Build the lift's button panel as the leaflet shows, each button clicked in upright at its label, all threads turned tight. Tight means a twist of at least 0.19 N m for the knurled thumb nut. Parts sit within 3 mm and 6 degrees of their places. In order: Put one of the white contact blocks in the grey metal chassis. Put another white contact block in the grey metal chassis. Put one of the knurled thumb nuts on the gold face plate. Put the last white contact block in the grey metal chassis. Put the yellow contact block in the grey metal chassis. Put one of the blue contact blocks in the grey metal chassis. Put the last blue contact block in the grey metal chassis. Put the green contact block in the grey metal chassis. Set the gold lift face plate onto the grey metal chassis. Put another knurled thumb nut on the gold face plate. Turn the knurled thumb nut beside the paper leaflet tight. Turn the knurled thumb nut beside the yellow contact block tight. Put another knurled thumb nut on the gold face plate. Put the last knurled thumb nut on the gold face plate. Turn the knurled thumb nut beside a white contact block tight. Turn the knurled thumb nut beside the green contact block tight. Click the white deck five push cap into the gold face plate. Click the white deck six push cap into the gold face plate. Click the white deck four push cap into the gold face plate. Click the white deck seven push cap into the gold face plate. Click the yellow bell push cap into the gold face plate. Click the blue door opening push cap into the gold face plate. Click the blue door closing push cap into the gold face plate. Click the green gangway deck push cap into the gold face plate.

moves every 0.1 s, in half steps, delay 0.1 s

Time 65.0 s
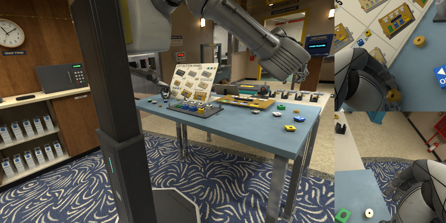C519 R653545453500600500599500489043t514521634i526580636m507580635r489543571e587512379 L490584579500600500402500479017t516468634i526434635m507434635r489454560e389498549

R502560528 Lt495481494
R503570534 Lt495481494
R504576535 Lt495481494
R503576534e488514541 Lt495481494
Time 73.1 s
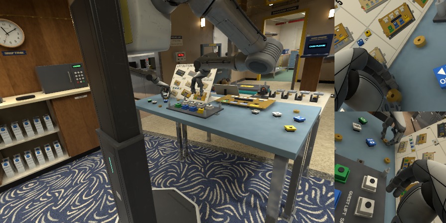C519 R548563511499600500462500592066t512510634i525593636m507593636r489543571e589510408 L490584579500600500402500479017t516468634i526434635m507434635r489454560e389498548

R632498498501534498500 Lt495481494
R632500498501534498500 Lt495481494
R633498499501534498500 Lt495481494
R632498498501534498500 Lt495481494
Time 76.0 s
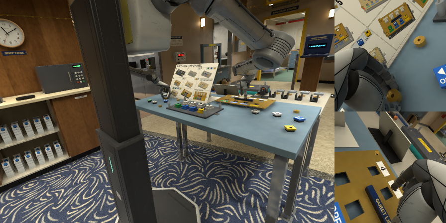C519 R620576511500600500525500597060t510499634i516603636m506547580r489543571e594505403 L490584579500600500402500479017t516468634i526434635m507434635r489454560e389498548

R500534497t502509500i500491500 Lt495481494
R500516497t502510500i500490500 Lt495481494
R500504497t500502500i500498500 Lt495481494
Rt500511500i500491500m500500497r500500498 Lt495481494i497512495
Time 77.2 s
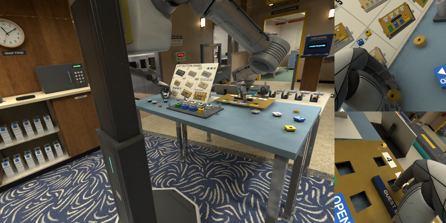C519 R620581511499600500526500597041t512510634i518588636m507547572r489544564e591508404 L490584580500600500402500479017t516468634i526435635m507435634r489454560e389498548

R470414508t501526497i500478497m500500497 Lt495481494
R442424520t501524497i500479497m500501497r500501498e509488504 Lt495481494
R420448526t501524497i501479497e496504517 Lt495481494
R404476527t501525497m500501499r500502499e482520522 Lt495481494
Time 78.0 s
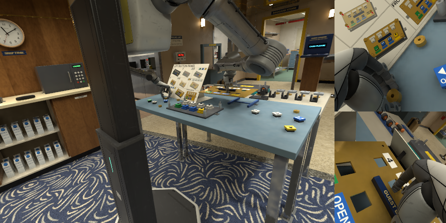C519 R592565517500600500526500597042t512510634i516589635m507548568r489547560e589511404 L490584580500600500402500479017t516468634i526435635m507435634r489454560e389498548

R399496477t501526497 Lt495481494
R398496471t501526497 Lt495481494
R400496468t501526496 Lt495481494
R400496465t501527496i502476496e465530490 Lt495481494
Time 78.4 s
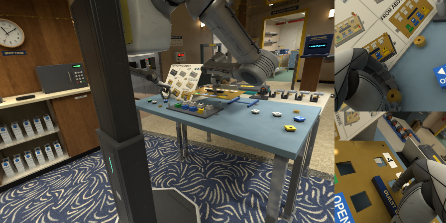C519 R571565513500600501526499597042t512510634i517589636m507548568r489547560e581519401 L490584579500600500402500479017t516468634i526435635m507435634r489454560e389498548

R401496466t501527496e465528490 Lt495481494
R401498464t501527496e460530491 Lt495481494
R401500464t501526497i502477497e454532492 Lt495481494
R407504465t501526497e453532494 Lt495481494
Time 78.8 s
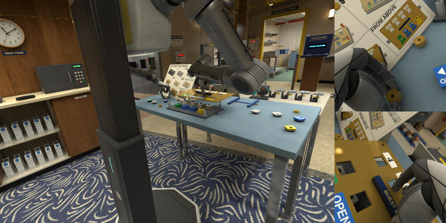C519 R551565506500600501526499596042t512510634i517589635m507548568r489547560e573526398 L490584579500600500402500479017t516468634i526435635m507435634r489454560e389498548

R416508470t501525497e455528495 Lt495481494
R440518477t500526497e465520494 Lt495481494
R466524486t501526496 Lt495481494
R487516493t501527496 Lt495481494
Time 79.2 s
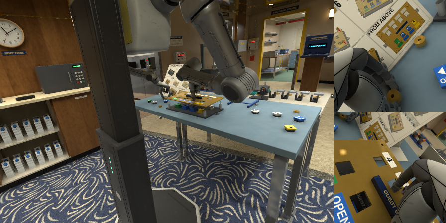C519 R536569501500600501526499597042t512510634i517589636m507548568r489547560e563532395 L489584579500600500402500479017t516468634i526435635m507435634r489454560e389498548

R496504495t501527496i501476496 Lt495481494
Rt501526496 Lt495481494
Rt501526497 Lt495481494
Rt501526497i502477497 Lt495481494
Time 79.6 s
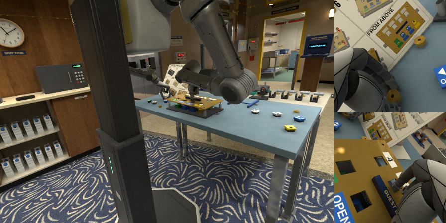C519 R535571501500600500526500597042t512510634i517589635m507548568r489547560e562533395 L490584579500600500402500479017t516468634i526435635m507435634r489454560e389498548

Rt501525497 Lt495481494m499506498
Rt501525497i501478497 Lt495481494
Rt501526496i501477496 Lt495481494
Rt501527496 Lt495481494
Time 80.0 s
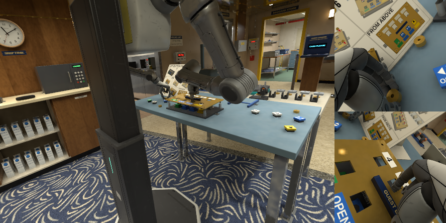C519 R535571501500600500526500597042t512510634i517589635m507548568r489547560e562533395 L490584579500600500402500479017t516468634i526435635m507434635r489454560e389498548

Rt501526496i501477497 Lt495481494
Rt501525496 Lt495481494
Rt501525497i501478497 Lt494481494
Rt501524497i501478497 Lt494481494
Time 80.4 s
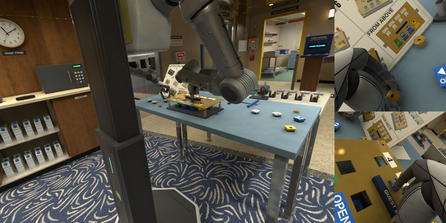C519 R535571501500600500526500597042t512510634i517589635m507548568r489547560e562533395 L490584579500600500402500479017t516468634i526435635m507434635r489454560e389498548

R501496496t501523497i501479497 Lt494481494
R502498494498498499500t501523497 Lt494481494
R502498494t501523497 Lt494481494
R501498496t501523497 Lt494481494
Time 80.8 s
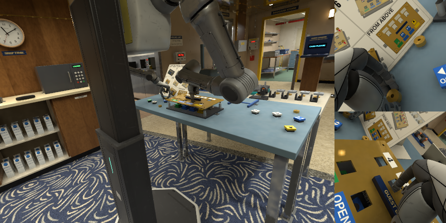C519 R535571500500600500525500597042t512510634i517589635m507548568r489547560e562533394 L490584579500600500402500479017t516468634i526435635m507435635r489454560e389498548

R500500497t500522498 Lt494481494
R500502497t500522498i501479498 Lt494481494
R500502497t501523497 Lt494481494
R501502496t501526497i502477497 Lt494481494
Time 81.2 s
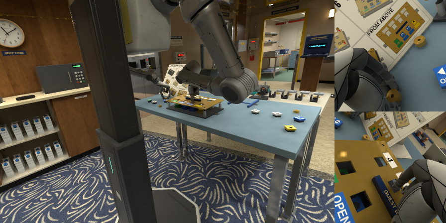C519 R535572500500600500525500597042t512510634i516589635m507548568r489547560e562533394 L490584579500600500402500479017t516468634i526435635m507435635r489454560e389498548

R501506496t501528496i502475496 Lt494481494
R500508497t501528496i502474496 Lt494481494
R500506497t501528496 Lt494481494
Rt501527496i502475496 Lt494481494
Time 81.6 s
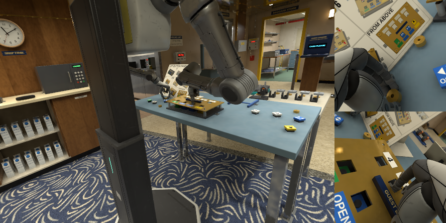C519 R535575500500600500525500597042t512510634i517589636m507548568r489547560e561533394 L490584579500600500402500479017t516468634i526435635m507435635r489454560e389498548

R500496497t501527496i502476496 Lt494481494
Rt501526496 Lt494481494
Rt500526497i501477497 Lt494481494
Rt500525496 Lt494481494
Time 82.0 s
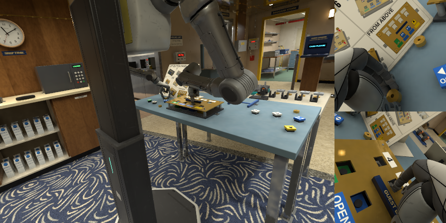C519 R535575500500600499525500597042t512510634i517589635m507548568r489547560e561533394 L490584579500600500402500479017t516468634i526435635m507435635r489454560e389498548

R500500497t500523497i501480497 Lt494481494
Rt500510499i501491499 Lt494481494
Rt500501500i501500500 Lt494481494
Rt500499500 Lt494481494
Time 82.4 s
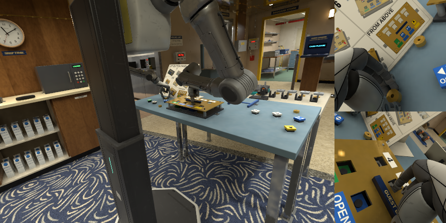C519 R535575500500600499525501597043t512510634i517590635m507548568r489547560e561533394 L490584579500600500402500479017t516468634i526435635m507435635r489454560e389498548

Ri500499500 Lt494481494
Rt500499500i499500500 Lt494481494
Rt500498500i500501500 Lt494481494
Rt499495500i499506500m500500502r500499502 Lt494481494
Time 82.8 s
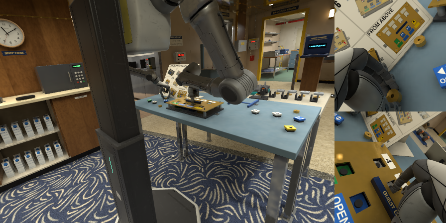C519 R535575500500600499525501597046t512507634i517591635m507548568r489547560e561533394 L490584579500600500402500479017t516468634i526435635m507435635r489454560e389498548

Rt499494500i499509500m500499506r500498505 Lt494480494
Rt499494500i499510500m500500506r500499506 Lt494480494
Rt500499500i499510499m500500507r500499506 Lt494481493
Rt500502500i498510499m500500506r500499505 Lt494481493
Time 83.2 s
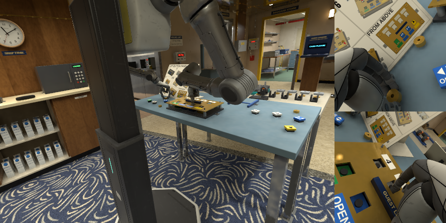C519 R535575500500600500525500597054t510501634i517594636m507548574r489545566e561533393 L490584579500600500402500479017t516468634i526435635m507434635r489454560e389498548

Ri499509499m500499505r500498504 Lt494481493
Ri499509499r500499503 Lt494481494
R501502498 Lt494481494
Ri500509498 Lt494481494
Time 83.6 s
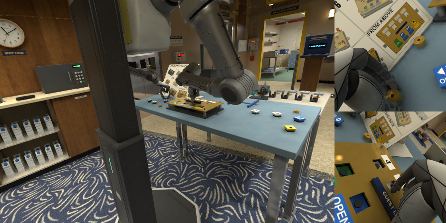C519 R535574500500600500525500597052t511503634i515597636m507547580r489543571e561533393 L490584579500600500402500479017t516468633i526434635m507434635r489454560e389498549

Ri501508498 Lt494481494
R500490500 Lt494481494
R498472499 Lt494481494
R498456499i501505500 Lt494481494
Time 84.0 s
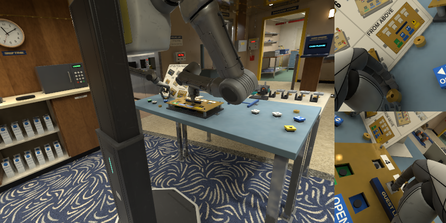C519 R535572500500600500525500597056t511503634i516604634m507547580r489544571e562533394 L490584579500600500402500479017t516468633i526434635m507434635r489454560e389498549

R500452497i500498501 Lt494481494
R500466497i500494501 Lt494481494
Ri500494501 Lt494481494
Lt494481494
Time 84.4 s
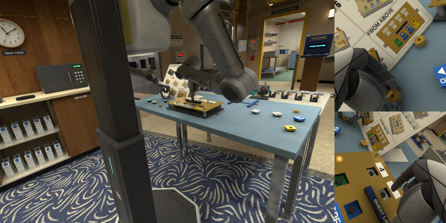C519 R535566500500600500525500597053t511504634i516600635m507547580r489544571e563532396 L490584579500600500402500479017t516468633i526434635m507434635r489454560e389498548

Ri500498500 Lt494481494
R500498497 Lt494481494
Ri501501500m499500502 Lt494481494
Rt499496501i503506501m499502517 Lt494481494
Rt499491500i506510500m498517539 Lt494481494
Rt498489499i507510500m500552549 Lt494481494m500507497
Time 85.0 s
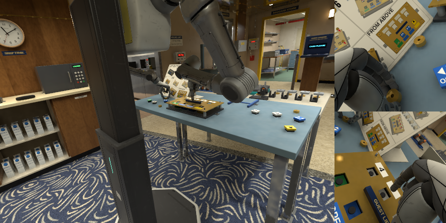C519 R535566500500600500525500597055t511502634i518601636m506546586r489544571e563532396 L490584579500600500402500479017t516468633i526434635m507434635r489454560e389498548

Rt499491499i506506500m501554534 Lt494481494
Ri503504499m502542513 Lt494481494
Rm501521501 Lt494481494m500506497
Lt494481494
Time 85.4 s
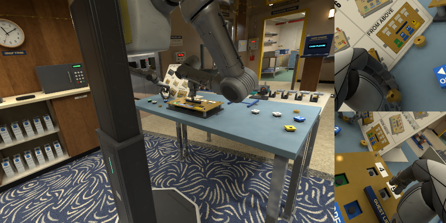C519 R535566500500600500525500597100t509490633i525610636m506603636r489544571e563532396 L490584579500600500402500479017t516468633i526435635m507435635r489454560e389498548

Rt500503500m500501499 L500496497t494481494
R510492493500502500500t501506501i501500499m500494500e513494499 L500478497t494481494
R526484487500504500500t501509501i501497499m500491500 L500452497t494481494
R559484476500508500500t502510500i500495499m500490500 L505422479500490500500t494481494
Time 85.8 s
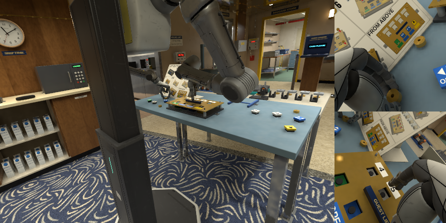C519 R536565500500600499525500597098t509494633i525607637m507609635r489544571e564532396 L490582579500600500402500479017t516468633i526435635m508435634r489454560e388498549

R591492462500512500500t502510500i500495498m500490500 L511402457500474500500t494481494
R611496451501514498500t502510500i500494499m500489500e545466437 L521412422500454500500t494480494
R618498449501514498500t502510500i500492500m500489500e548460433 L531438392500434500500t494480494
R621500451500516500500t502511500i500490500m500489500e543460437 L538468375500420500500t494481494
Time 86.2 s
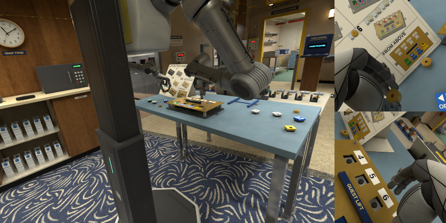C519 R552563493500600500532500595075t511506634i525599635m507595635r489544571e571527386 L492566572500600500407500463017t516468633i526435635m508435634r489454560e384499544

R621500454500516500500t502510500i500489500m500490500e537460441 L543486374500412500500t494481494
R621498454500516500500t502510500i500490500e535458444 L558496384502406501500t494480494
R620498453501516498500t500503500i500490500m500495500e533456447 L574498400502404501500t494480494
R621498451501516498500t500502500i500495500m500496500 L598498432499406502500t494480494
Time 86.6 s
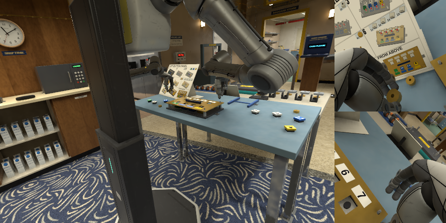C519 R577563484500600500542500591048t513519634i525586635m507582635r489544571e579519373 L500562548501600500444500417017t516468634i526435635m508434634r489454560e399530517

R621500451500516500500t500502500i500495500 L614498471499410502500t493480494
R620498453500516500500t500503500i500499500 L602504494500430503500t493480494
R619498454501516498500t500499500 L572514502500454503500t493480494
R614496454500516497500t500501500i500499500 L536512501500476500500t493480494
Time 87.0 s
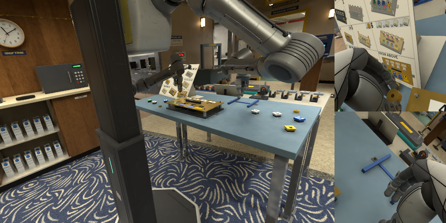C519 R605564473499600500554500584040t514523634i525579635m507578635r489544571e586508362 L522562540500600500505500400017t516468634i526435635m508434634r489454560e444543499

R613496453500516497500t500507499i500496499m500496499r500500499 L510504500501490498500t493480494
R614496454500516497500t500499500i500499500m501500500e524460487 Lt493480494
R617496453500516500500t500499500m500501500r500500501 Lt494480493m499506498
R619498454500516500500r500500501 Lt494480493
